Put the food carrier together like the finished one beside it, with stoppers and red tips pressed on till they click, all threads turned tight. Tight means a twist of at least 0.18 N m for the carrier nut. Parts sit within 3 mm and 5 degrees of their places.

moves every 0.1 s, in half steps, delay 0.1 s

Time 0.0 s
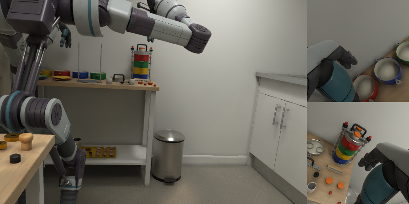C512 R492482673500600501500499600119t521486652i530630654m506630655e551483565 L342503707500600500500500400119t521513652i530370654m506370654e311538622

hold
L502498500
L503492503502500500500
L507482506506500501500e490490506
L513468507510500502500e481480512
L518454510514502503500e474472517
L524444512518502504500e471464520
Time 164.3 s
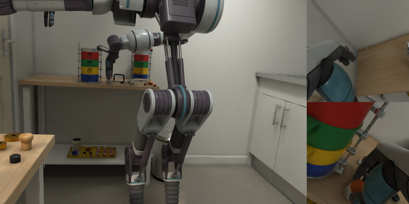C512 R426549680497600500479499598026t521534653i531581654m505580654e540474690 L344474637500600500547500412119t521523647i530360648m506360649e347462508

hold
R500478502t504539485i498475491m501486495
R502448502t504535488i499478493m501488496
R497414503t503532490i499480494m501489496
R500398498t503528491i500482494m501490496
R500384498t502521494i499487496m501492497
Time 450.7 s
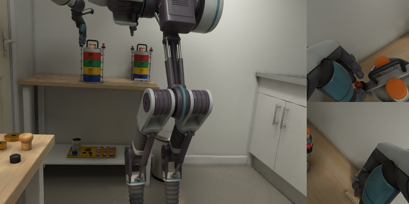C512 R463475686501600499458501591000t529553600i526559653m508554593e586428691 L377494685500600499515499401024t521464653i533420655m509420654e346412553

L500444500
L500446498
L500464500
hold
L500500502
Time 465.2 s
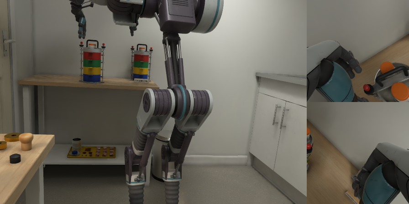C512 R463475686501600499458501591000t529553600i526559653m508554593e586428691 L376485684499600497515498401054t521481654i533406655m509409655e348407551

Lt500490500i500511500m500505500
Lt500490500i500506500m500505500
Lt500490500i500506500m500503500
Lt500498499i500503499m500504499
Lt500499500i500501500m500501500
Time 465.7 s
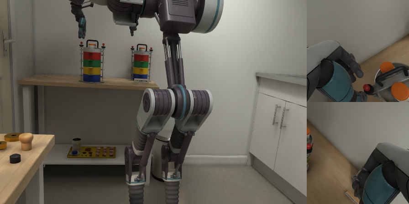C512 R463475686501600499458501591000t529553600i526559653m508554593e586428691 L376485684499600497515498401028t521467654i533418655m509419655e348407551

Lt500498500i500501500
Lt500497500i500501500m500501500
Lt500499500i500501500m501500500
Lt500499500m501500500
Lm500499500
Lm499500500
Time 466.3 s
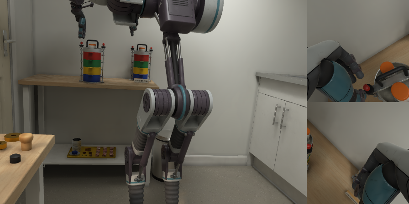C512 R463475686501600499458501591000t529553600i526559653m508554593e586428691 L376485684499600497515498401025t522465653i533420655m509419654e348407551

L500508500
L502522502502500498500
L503536505
L503536505502500498500
L502530502
L502528500
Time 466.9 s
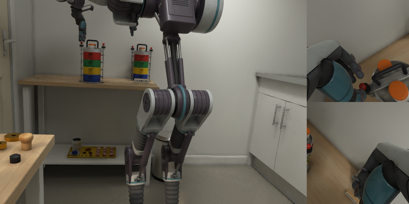C512 R463475686501600499458501591000t529553600i526559653m508554593e586428691 L377491685500600499515499401025t522465653i533420655m509420654e347408552

L502524498
L500512500
hold
hold
hold
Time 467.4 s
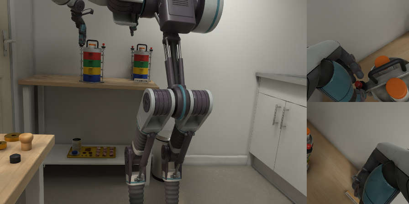C512 R463475686501600499458501591000t529553600i526559653m508554593e586428691 L377495685500600499515499401025t522465653i533420655m509420654e347409553

hold
hold
L500498500
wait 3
Lt500497500i500503500m500503500
Lt500494500i500505500m500505500
Li500505500
Lt500495500i500505500m500505500
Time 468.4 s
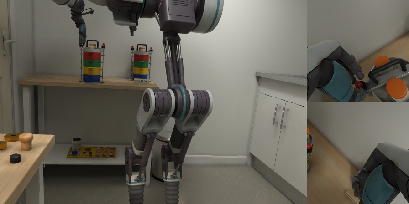C512 R463475686501600499458501591000t529553600i526559653m508554593e586428691 L377495685500600499515499401018t522461653i533423655m509423654e347409553

Lt500495500i500505500m500505500
Lt499495500i500505500m500505500
Lt499500500i500506500m500505500
Li500506500m500505500
Li500501500m500502500
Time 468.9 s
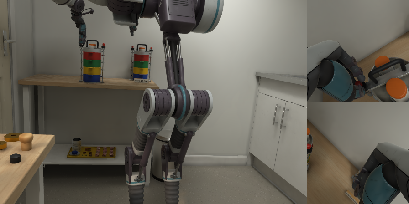C512 R463475686501600499458501591000t529553600i526559653m508554593e586428691 L377495685500600499515499401007t521458654i534431655m509431655e347409553

Lt501493498i500501499m500500499
Lt501488497i500501498m500501498
Lt502486496i499504498m500503498
Lt501489497
hold
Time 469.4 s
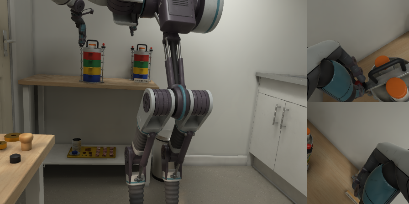C512 R463475686501600499458501591000t529553600i526559653m508554593e586428691 L377495685500600499515499401004t521455653i534431654m509431654e347409553

hold
hold
hold
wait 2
L502498502
hold
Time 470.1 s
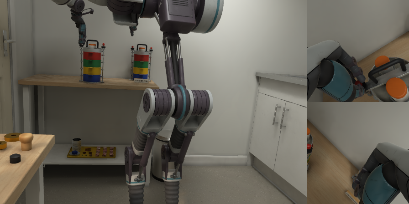C512 R463475686501600499458501591000t529553600i526559653m508554593e586428691 L377495685500600499515499401004t521455653i533431654m509431654e347409553

hold
hold
hold
hold
L500498500
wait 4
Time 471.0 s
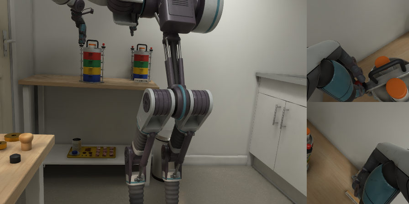C512 R463475686501600499458501591000t529553600i526559653m508554593e586428691 L377494685500600499515499401004t521455653i533431654m509431654e347409553

hold
hold
L500498502
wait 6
L500484500e499502496
L500468500e500498492
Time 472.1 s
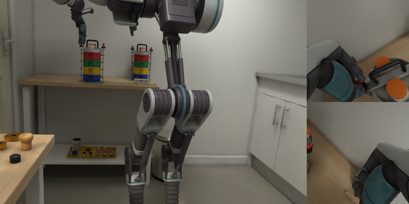C512 R463475686501600499458501591000t529553600i526559653m508554593e586428691 L377494685500600499515499401004t521455653i533431654m509431654e347409553

L500454500e502492490
L500456498
L502470500
hold
hold
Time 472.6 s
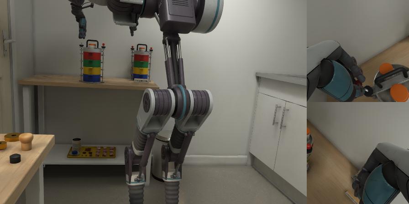C512 R463475686500600499458501591000t529553600i526559653m508554593e586428691 L377484685500600499514499401004t521455653i534431654m509431654e348407551

L498502500
hold
hold
L500514498
L500528498
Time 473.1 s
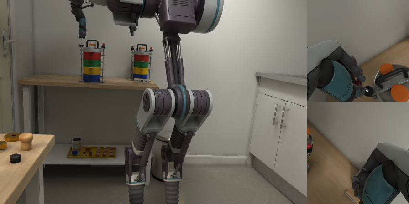C512 R463475686501600499458501591000t529553600i526559653m508554593e586428691 L377485685500600499515499401004t521455653i534431654m509431654e348408551

L500534498
L500528500502500502500
L500518500
hold
hold
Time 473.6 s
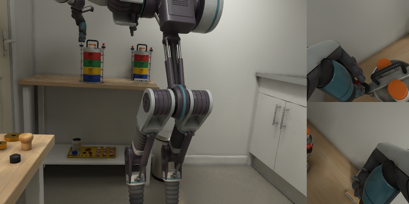C512 R463475687501600499458501591000t529553600i526559653m508554593e586428691 L377491684499600500515500401004t521455653i534431654m509431654e347409552

hold
L500502500
L502506500498500498500
L502508500
L500508500
L500506500
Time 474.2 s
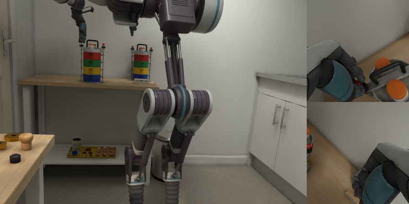C512 R463475686501600499458501591000t529553600i526559653m508554593e586428691 L377492684500600499515499401004t521455653i534431654m509431654e347409552

L500506500
L500506500t501492498m500504498
L500500500
hold
hold
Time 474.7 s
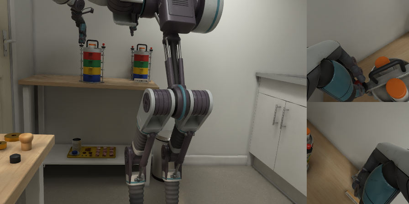C512 R463475686501600499458501591000t529553600i526559653m508554593e586428691 L377493684500600499515499401004t521455653i533431654m509431654e347409552

hold
hold
hold
L500500500
L500502500
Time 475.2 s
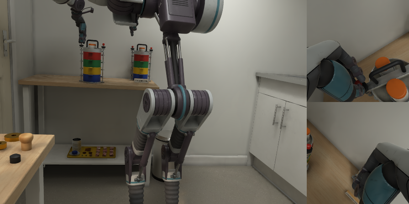C512 R463475686501600499458501591000t529553600i526559653m508554593e586428691 L377493684500600499515499401004t521455653i533431654m509431654e347409552

L500504500502500500500
L500506500
hold
hold
hold
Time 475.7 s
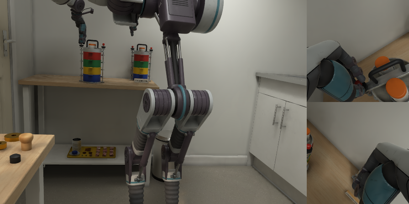C512 R463475686501600499458501591000t529553600i526559653m508554593e586428691 L377494684500600500515500401004t522455653i534431654m509431654e347410552

hold
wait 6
L500502500
hold
hold
hold
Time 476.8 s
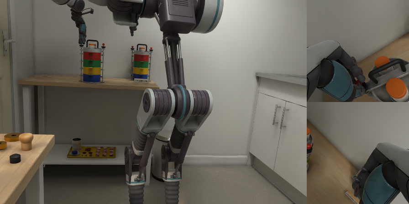C512 R463475686501600499458501591000t529553600i526559653m508554593e586428691 L377494684500600500515500401004t522455653i533431654m509431654e347410552

hold
L500502500
hold
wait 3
L500502500
hold
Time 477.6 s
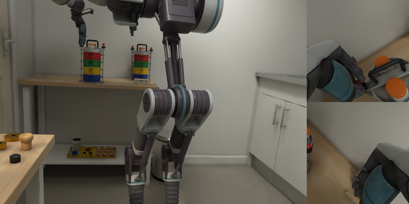C512 R463475686501600499458501591000t529553600i526559653m508554593e586428691 L377494684500600500515500401004t522455653i534431654m509431654e347410552

hold
hold
hold
L500502500
hold
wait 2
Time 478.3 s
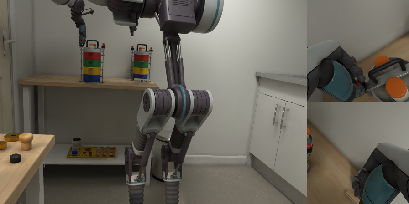C512 R463475686501600499458501591000t529553600i526559653m508554593e586428691 L377495684500600500515500401004t522455653i533431654m509431654e347410552

hold
L500506500t502486496i499507498m499506497
L500510500t502482494i498509497m499508496
L500512500
L500514500
L500516500
hold
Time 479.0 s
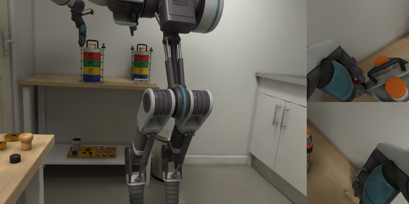C512 R463475686500600500458501591000t529553600i526559653m508554593e586428691 L377495684500600501515501401002t521454653i533432654m508432653e347410552

L500518500
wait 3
L500520500
hold
Lt502481494m500506498
hold
hold
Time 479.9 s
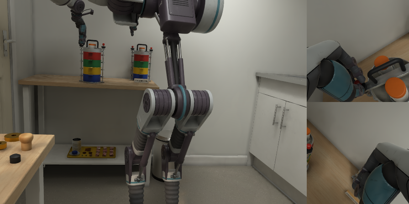C512 R463475686500600500458501591000t529553600i526559653m508554593e586428691 L377495685500600501515501401002t521454653i533432654m509432653e347410552

L500508502498500500500t501491497i499504498m500503498
L500514500t501500500i500501500m500500499
L500512500t500501500i500499500
L500510498496500501500m500499500
L500508498t500500499i500498500m500499500
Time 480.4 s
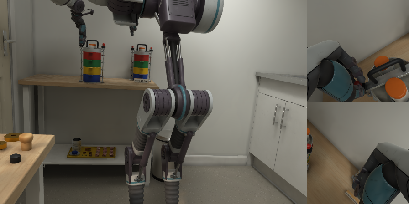C512 R463475686501600499458501591000t529553600i526559653m508554593e586428691 L377495685500600501515501401005t521457654i533432654m509431653e347410552

L500506500i500498500m500498500
Lt500504499i500493500m500495500
Lt501509500i500487501m500489501
Lt501509500i500485501m500488502
Lt501505500i501488501m500494501
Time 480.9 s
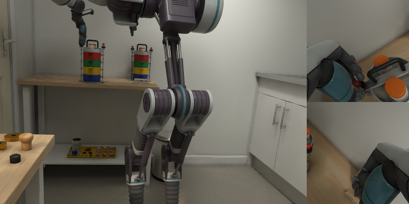C512 R463475686501600499458501591000t529553600i526559653m508554593e586428691 L377496684500600499515499401023t521464653i533420654m509421653e347410553

Lt500501500i501498500m500498501
L500500500i501502500
L500496498i500503500
L500482498i500502500
L500470500502500500500t500499500
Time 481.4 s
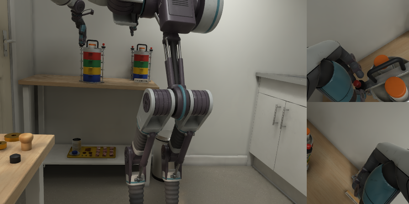C512 R463475686501600499458501591000t529553600i526559653m508554593e586428691 L377495684500600499515499401026t521465653i534419654m509419654e347410553

L500462500508500500500
L501464496514500501500
L499468496518500502500
L499472496518500502500
L501478496516500502500
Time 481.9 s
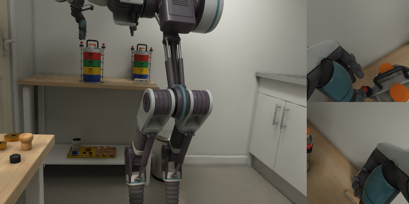C512 R463475686500600499458501591000t529553600i526559653m508554593e587428691 L377486684499599511515511402025t521464653i534420654m509419654e346413545

L500482498514500503500
L502490500510500502500
L500498500
hold
hold
